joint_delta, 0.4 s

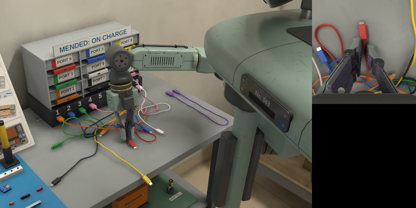R joints 24 89 -82 113 103 -100 -99, 564 235 26, -17 -3 -98, -18 98 0, 9. Torso joints 617. Base. Camera -392 490 737, 80 -29 -52, -33 -94 2

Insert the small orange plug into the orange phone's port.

R498550507479546510491501
